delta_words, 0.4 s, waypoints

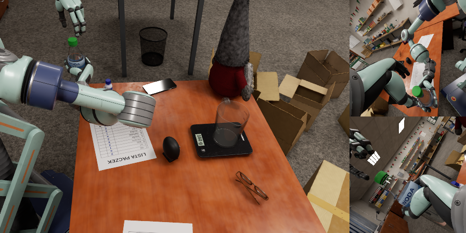R -345 664 966, -75 -13 65, 66 -5 75, 21, tips 15 27 122, 21 68 124, 4 59 124, -13 61 120. L -316 519 945, 0 100 0, -78 0 62, 65, tips 15 -7 125, 24 -87 126, 7 -87 125, -10 -40 66. Camera 866, 6 70 72, 100 -9 0

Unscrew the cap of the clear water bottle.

R up 1 near 1 close 14t503518495i499489498m500499500r500499500 L down 1 near 1 cw 24i500500500m500500500r500500500
